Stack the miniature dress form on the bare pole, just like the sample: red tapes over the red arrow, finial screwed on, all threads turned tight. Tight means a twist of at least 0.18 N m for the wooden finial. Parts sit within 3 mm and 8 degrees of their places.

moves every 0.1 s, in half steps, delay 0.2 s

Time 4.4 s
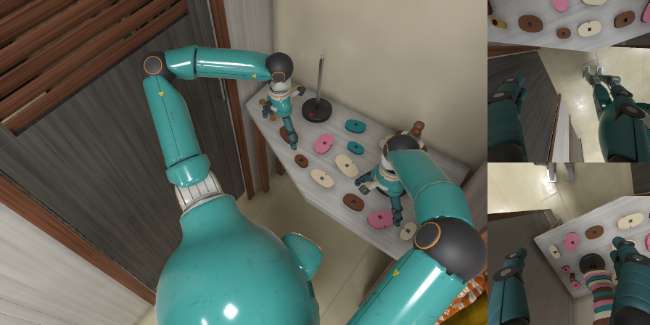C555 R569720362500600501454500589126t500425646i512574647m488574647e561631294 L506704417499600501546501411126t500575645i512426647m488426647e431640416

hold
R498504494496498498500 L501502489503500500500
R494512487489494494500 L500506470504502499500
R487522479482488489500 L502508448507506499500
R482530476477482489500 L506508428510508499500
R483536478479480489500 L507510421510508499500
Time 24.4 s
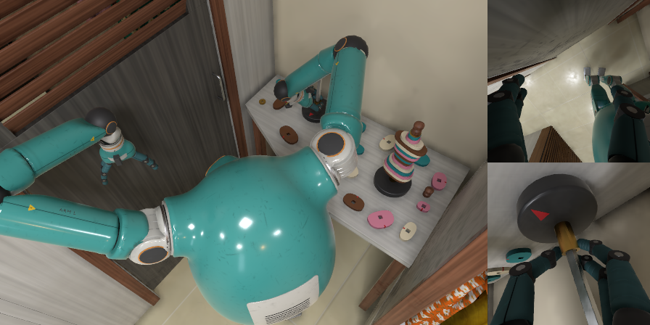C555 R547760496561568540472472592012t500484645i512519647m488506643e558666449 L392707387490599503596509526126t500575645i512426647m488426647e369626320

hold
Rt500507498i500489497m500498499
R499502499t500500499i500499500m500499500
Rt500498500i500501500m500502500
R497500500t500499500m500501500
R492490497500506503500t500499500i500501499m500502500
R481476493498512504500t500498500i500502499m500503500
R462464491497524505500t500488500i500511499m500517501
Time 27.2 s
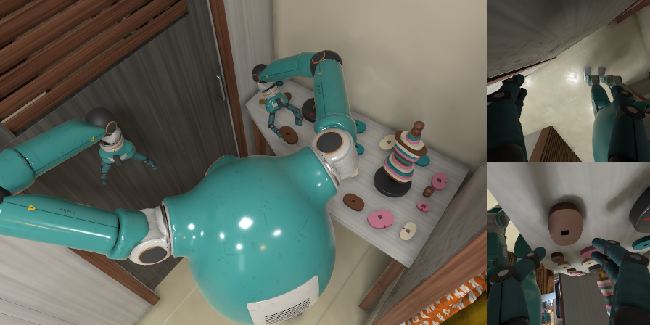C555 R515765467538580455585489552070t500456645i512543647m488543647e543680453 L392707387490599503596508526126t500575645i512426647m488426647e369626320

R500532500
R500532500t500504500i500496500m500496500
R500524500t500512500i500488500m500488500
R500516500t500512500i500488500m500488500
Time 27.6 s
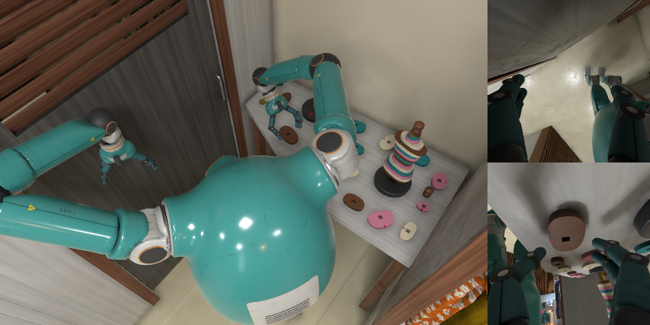C555 R515770467538580455585489552070t500456645i512543647m488543647e541684453 L392707387490599503596509526126t500575645i512426647m488426647e369626320

R500510500t500503500i500498500m500498500
Rt500510498i500492499m500493499
Rt500519495i500484497m500487497
R501506501501500499500t500525493i500479495m500481495
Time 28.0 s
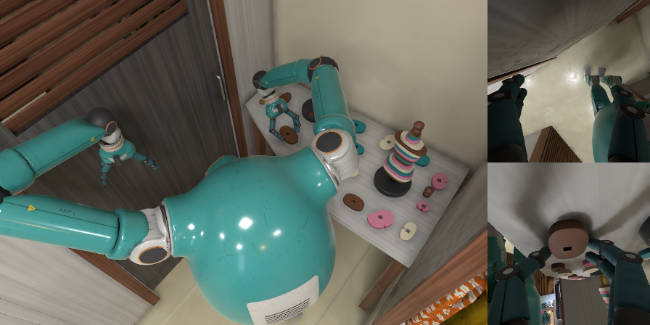C555 R515773467538580454585489552053t500465645i512536647m488534647e541685453 L392707387490599504596508526126t500575645i512426647m488426647e369626320

Ri500479495m500486496
R503502500i500476495m500491498
R504488502500498497500t500517496i500478496m500498501
R505468506499498496500t500512498i500481497m500503502
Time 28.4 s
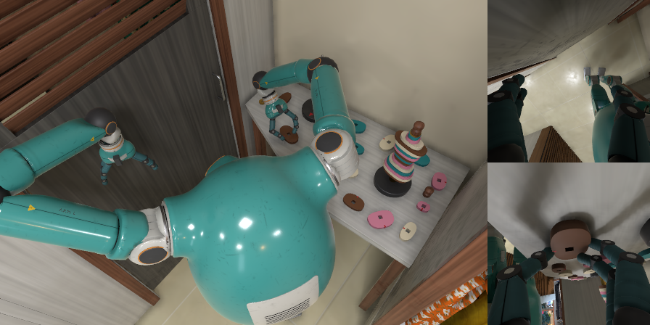C555 R515773467538580455585489552039t500471644i512537646m488517642e541685453 L392707387490599503596508526126t500575645i512426647m488426647e369626320

R506444513495496494500t500507499i500483498m500507503
R511428522492492491500t500504499i500486498m500508502
R522422537491490490500t500503500i500488499m500508502
R528420547491488490500t500503500i500490499m500506501e477470502
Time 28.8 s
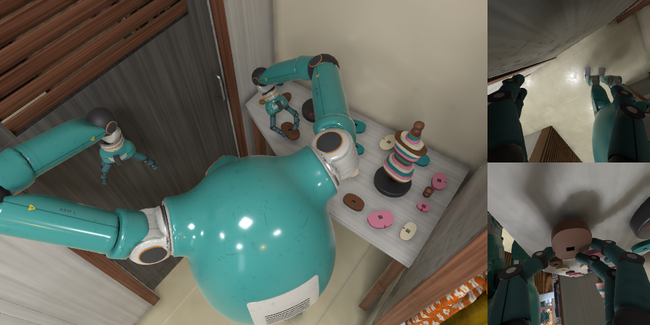C555 R517765469542578454583487554041t500470645i512537647m488520645e540681453 L392707387490599503596509526126t500575645i512426647m488426647e369626320

R532422551491488490500i500490499e474472501
R532418551492486491500t500506499i500488498m500501500e472468498
R526414538495486494500t500508498i500488498m500499500e480454496
R514404522499486499500t500509498i500487498e495438494
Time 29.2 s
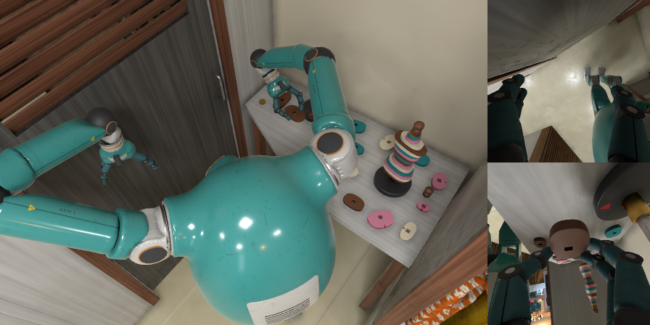C555 R523747479552572453577485562047t500467646i512536647m488526646e535674453 L392707387490599503596509526126t500575645i512426647m488426647e369626320

R504404502499488501500e506424489
R499400490501488504500t500508498i500489498e518416484
R502400493502488506500e528424480
R514398504505488509500t500507498e534432478
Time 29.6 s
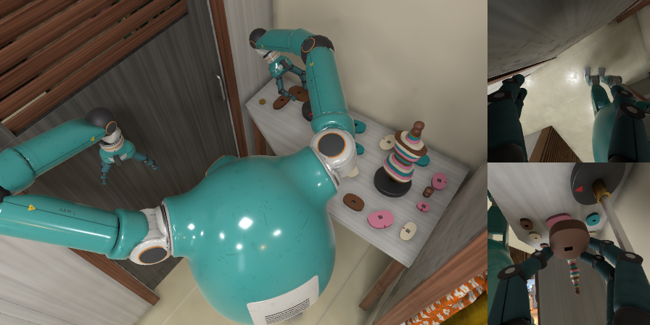C555 R526727482556571458570486570045t500468646i512535647m488525646e536659451 L392707387490599503596509526126t500575645i512426647m488426647e369626320

R526406517506490510500t500507499e528436475
R535406528508490512500i500488498e524438473
R548420535506492510500t500508499i500487498e522460480
R561434542505494509500e525478486
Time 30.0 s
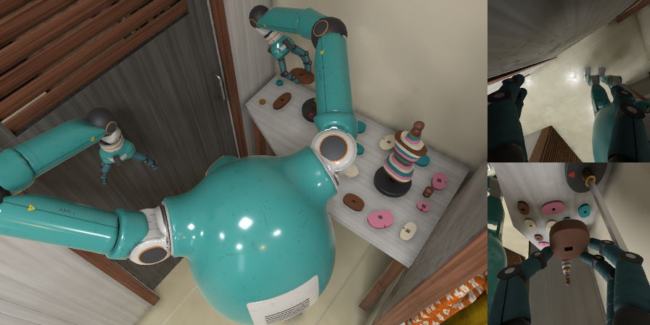C555 R529706484554577466565487575046t500468646i512536647m488525646e543644446 L392707387490599503596509526126t500575645i512426647m488426647e369626320

R571454547502496506500
R572474545i500489498
R549488531t500507498
R520498514i500490499m500501500
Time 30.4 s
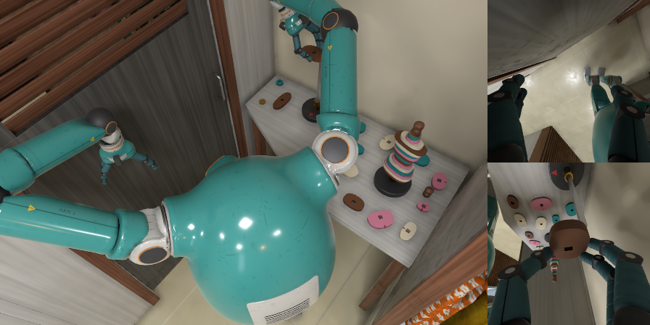C555 R543693493551581470563489577045t500468646i512535647m488525646e547643445 L392707387490599503596509526126t500575645i512426647m488426647e369626320

hold
Ri500488498
Rt500509498i500486497m500499499
Rt500510498i500485497m500498499
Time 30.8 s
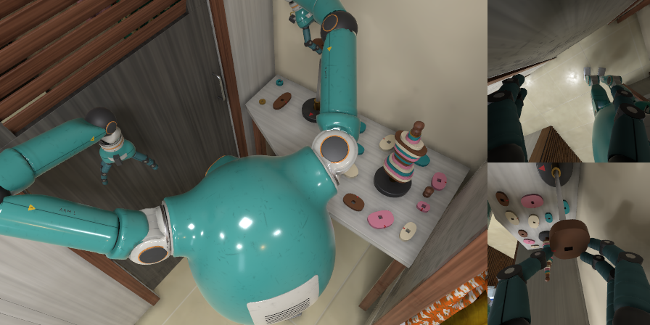C555 R547692496551580470563489577046t500468645i512536647m488526646e546644445 L392707387490599503596508526126t500575645i512426647m488426647e369626320

R500500500m500497499
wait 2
R499510499500502500500
R497522497499504499500i500487498m500501500
R499530499
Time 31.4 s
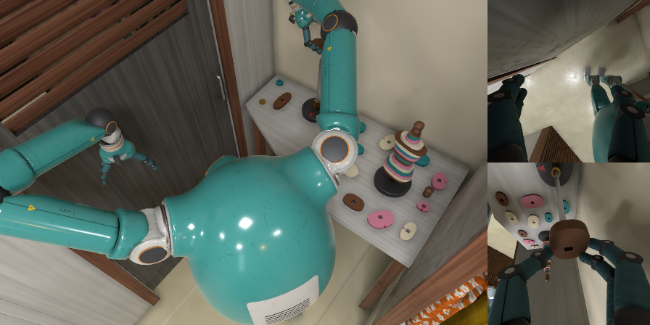C555 R547693496551580470563488577044t500468645i512535647m488523645e546644445 L392707387490599503596508526126t500575645i512426647m488426647e369626320

R499532499500502500500
R499528499t500509499
R500522500
R500518500
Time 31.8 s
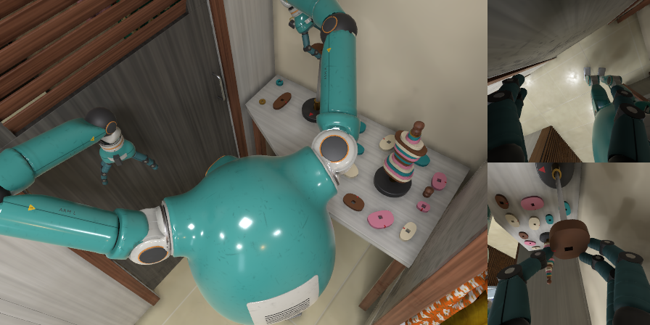C555 R547699496551580469564488576045t500468645i512536647m488524645e547646446 L392707387490599503596509526126t500575645i512426647m488426647e369626320

R500520500
R500520500t500508498i500488498
R500520500i500489498m500501500
R500528500t500507498
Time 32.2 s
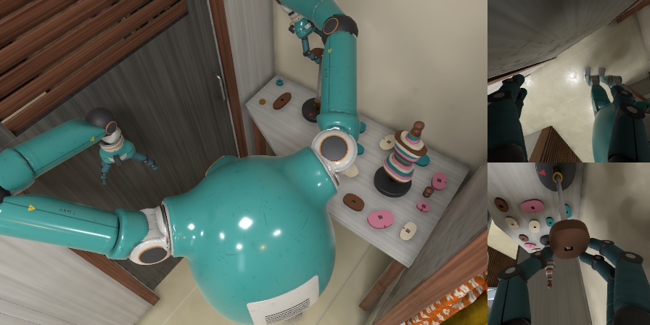C555 R547703496551580469564488576045t500468646i512536647m488524645e548648447 L392707387490599503596508526126t500575645i512426647m488426647e369626320

R500540500m500501501
R500560500t500508499i500487498
R500576500t500510498i500486498m500499500
R500594500e494540514
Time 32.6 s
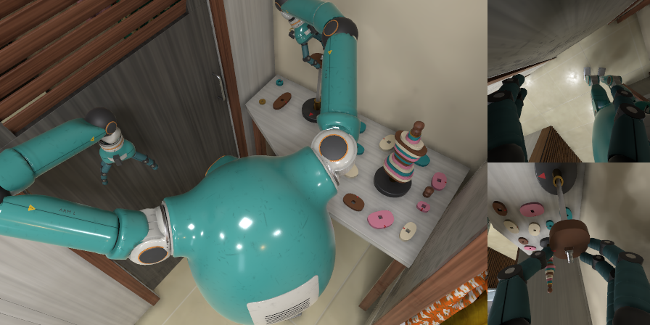C555 R547711496551580469564488576045t500468645i512536647m488525645e548652448 L392707387490599503596508526126t500575645i512426647m488426647e369626320

R499602501i500487498e489548515
R499604501t500509498i500488498e488554513
R500606500t500508498e488558513
R501596501m500501500
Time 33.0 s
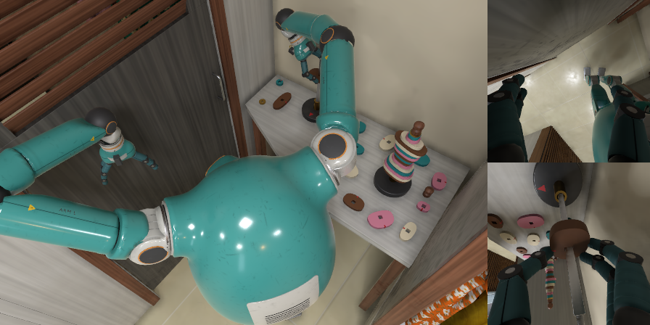C555 R546731496551580468564489576045t500468646i512536647m488524645e546662451 L392707387490599503596508526126t500575645i512426647m488426647e369625320

R500586500
R501560501t500507499
R500540500t500509498i500486497m500499500
R500524500
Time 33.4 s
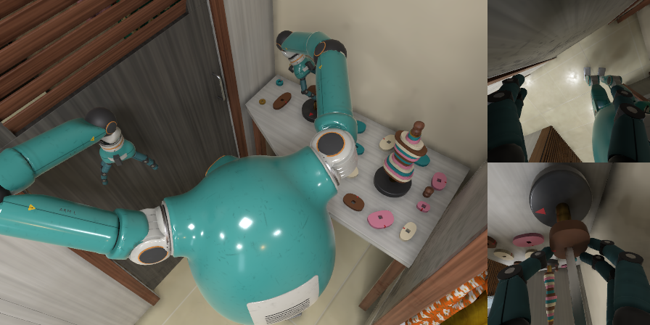C555 R546751496551580468564489576045t500468645i512536647m488525645e544673453 L392707387490599503596509526126t500575645i512426647m488426647e369626320

R500516500t500510498
Ri500486498
R500504500i500488498
hold
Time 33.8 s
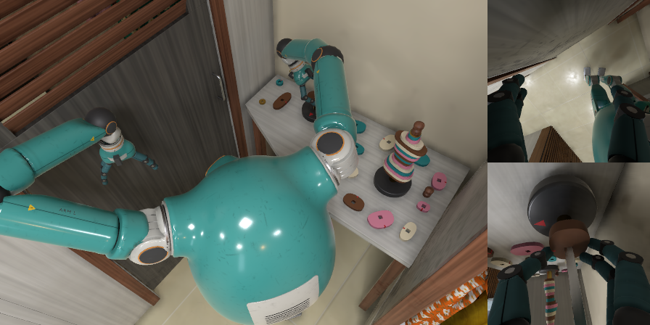C555 R547755496551580469564488576045t500468645i512535647m488524645e543676453 L392707387490599503596509526126t500575645i512426647m488426647e369625320

Rt500508498
Rm500501500
hold
Rt500506499i500490499
Rt500502500i500497500m500499500
R501500501t500499500i500501500m500501500
Rt500498500i500502500m500502500
R499498501t500499500i500501500m500501500
R491486502506500498500t500499500i500501500m500502500
